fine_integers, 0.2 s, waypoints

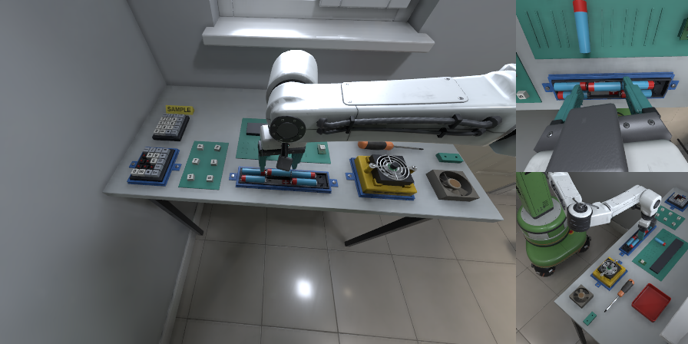R 774 210 45, 0 0 -100, 30 -95 0, 75. Base. Camera 509 209 428, 51 11 -85, 21 -98 0
77365,21044,4506,-31035,-4753,-67,7531,0,0,0

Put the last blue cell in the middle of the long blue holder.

79819,22251,4472,-29384,-11030,-57,7530,-10,0,-1
